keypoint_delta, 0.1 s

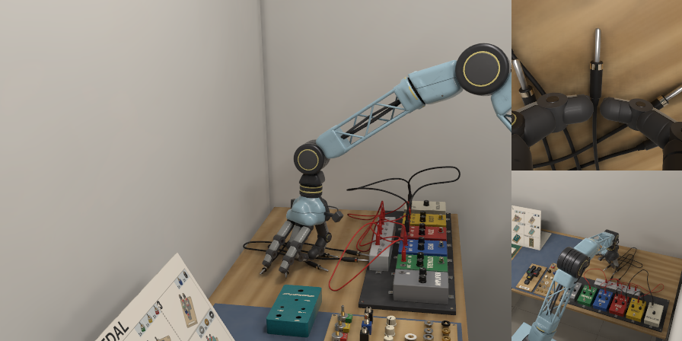R 104 702 1607, -7 100 -5, -73 -9 -68, 6, tips 0 -16 158, 30 125 157, 0 13 160, -30 124 157. Base. Camera 722, -1 27 96, 100 5 0

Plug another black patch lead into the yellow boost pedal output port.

R501505499503501504496500498t500500499i500500500m500500500r500500500 B500500500
